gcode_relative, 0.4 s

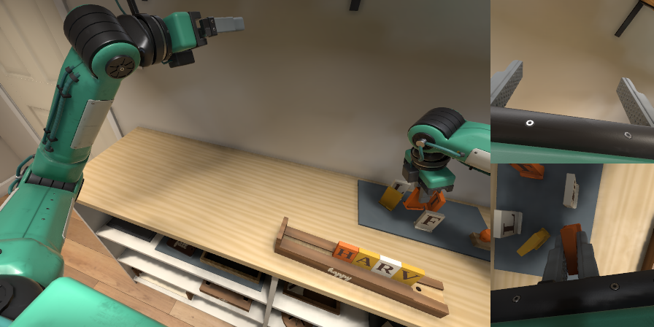R 649 -261 147, 10 -33 -94, -95 -31 0, 11. L 577 260 494, 93 -35 -7, -31 -89 32, 110. Base. Camera 135 31 588, 70 27 -66, 35 -94 0

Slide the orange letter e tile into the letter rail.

T1 G91 G1 X-25.8 Y-6.1 Z15.2 A0.0 B-0.2 C16.8 S0.1
T2 G91 G1 X0.1 Y-0.4 Z0.0
